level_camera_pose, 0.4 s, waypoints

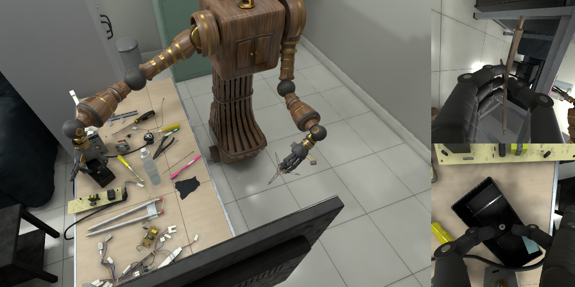R -579 948 619, 2 98 -19, -94 -5 -32, 25, tips 0 -22 129, 23 97 134, 0 20 131, -23 97 134. L 286 1078 694, -69 57 -45, -48 -82 -32, 1, tips 0 13 144, 23 -4 145, 0 -6 146, -23 -4 145. Camera 1731, -3 78 62, 100 4 0
R355737405502598481406495468025t500500500i500500500m500500500r500500500 L572769424431557455452418468001t500500500i500500500m500500500r500500500

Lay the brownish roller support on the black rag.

R355737405502598481406495468026t500499500i500505495m500501500r500504496 L572769424431557455452418468000t500481491i500509496m500513494r500509496
